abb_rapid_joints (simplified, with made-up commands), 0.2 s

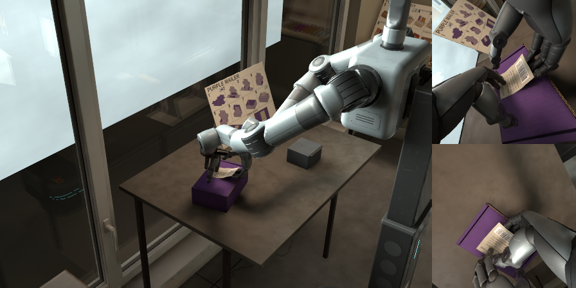R joints 65 6 -102 65 53 -53 -100, 562 107 130, 79 17 -59, -58 -13 -81, 57, tips 17 11 124, 27 84 125, 6 84 125, -16 84 121. L joints 42 38 -65 68 76 -38 -39, 609 169 103, 5 16 -99, -42 90 12, 78, tips 17 0 124, 28 -94 124, 6 -93 125, -17 -93 121. Torso joints 890. Camera -403 1477 1263, 51 -68 -53, -80 -60 0
T_ROB_R: MoveAbsJ [64.8,5.7,-101.6,65.5,52.6,-53.2,-100.1], v10, fine, tool0;
T_ROB_R: g_MoveTo 57.2;
T_ROB_R: Set_thumb [17.0,10.7,123.7];
T_ROB_R: Set_index [27.0,84.4,124.7];
T_ROB_R: Set_middle [5.6,84.3,124.6];
T_ROB_R: Set_ring [-15.9,83.6,121.4];
T_ROB_L: MoveAbsJ [42.2,38.2,-65.2,68.3,75.6,-37.6,-38.7], v10, fine, tool0;
T_ROB_L: g_MoveTo 77.6;
T_ROB_L: Set_thumb [16.6,0.5,123.6];
T_ROB_L: Set_index [27.9,-93.7,124.2];
T_ROB_L: Set_middle [5.6,-93.5,125.0];
T_ROB_L: Set_ring [-16.8,-93.4,121.2];
Set_torso [890.3];

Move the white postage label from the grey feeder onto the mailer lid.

T_ROB_R: MoveAbsJ [64.1,7.5,-103.2,68.4,45.2,-52.0,-94.0], v60, fine, tool0;
T_ROB_R: g_MoveTo 67.6;
T_ROB_R: Set_thumb [17.0,6.5,123.6];
T_ROB_R: Set_index [27.5,92.7,123.9];
T_ROB_R: Set_middle [5.6,87.5,124.5];
T_ROB_R: Set_ring [-16.2,87.4,121.3];
T_ROB_L: MoveAbsJ [42.5,37.4,-65.9,67.1,74.8,-37.9,-38.2], v30, fine, tool0;
T_ROB_L: g_MoveTo 78.0;
T_ROB_L: Set_thumb [16.7,0.4,123.6];
T_ROB_L: Set_index [27.8,-94.6,124.0];
T_ROB_L: Set_middle [5.6,-93.6,125.0];
T_ROB_L: Set_ring [-16.4,-93.6,121.2];
